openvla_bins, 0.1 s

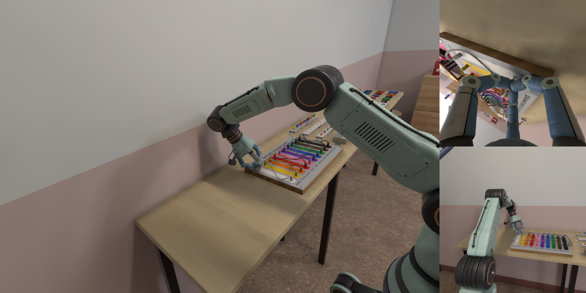R 156 76 886, 62 70 35, -33 -17 93, 3, tips 0 -11 133, 5 3 130, -10 6 133. Base. Camera 495, -9 -90 -42

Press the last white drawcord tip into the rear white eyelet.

128 129 129 128 127 130 0 128 128 128 127 127 127 128 127 127 128 128 128
